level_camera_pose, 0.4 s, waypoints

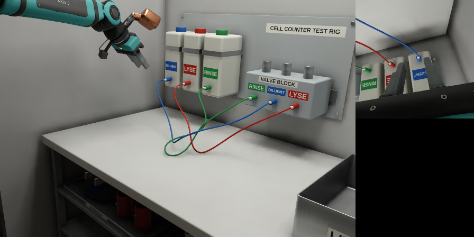R -125 181 1233, 49 74 47, -69 0 72, 34. Camera 421, 1 30 95, 100 -3 0
R469545558549574547431500572034

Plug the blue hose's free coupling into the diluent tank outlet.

R462541552539584538430500572034
